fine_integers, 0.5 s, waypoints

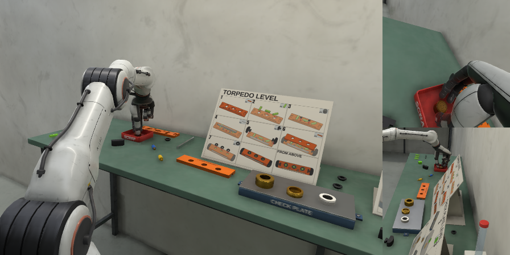R 562 669 838, 1 0 -100, 44 90 0, 32, tips 21 39 177, 34 92 179, 8 92 178, -15 61 80, -31 60 72. Base. Camera 13 -413 1205, 60 75 -28, 79 -62 5
56171,66932,83849,7117,30522,-47,3213,2102,3866,17670,3412,9193,17859,833,9226,17759,-1466,6106,7991,-3149,5952,7243,0,0,0

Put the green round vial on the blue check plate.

52592,67152,88119,8281,30242,-49,4792,2105,3093,17667,3412,10093,17759,833,10035,17754,-1429,5781,9245,-2978,5515,8440,-1,2,-2
